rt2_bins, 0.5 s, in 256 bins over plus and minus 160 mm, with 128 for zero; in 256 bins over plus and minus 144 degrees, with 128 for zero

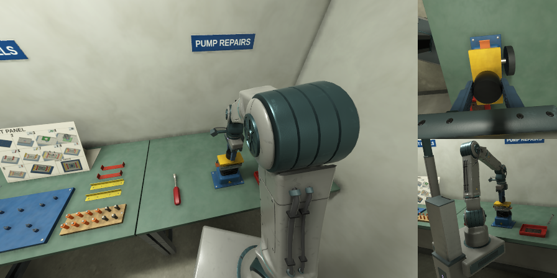R 458 144 214, 0 -1 -100, 93 37 -1, 46. Base. Head 11 43. Camera 5 166 724, 72 14 -68, 19 -98 0

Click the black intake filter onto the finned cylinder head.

0 128 128 122 128 128 128 170 128 128 128 128 128
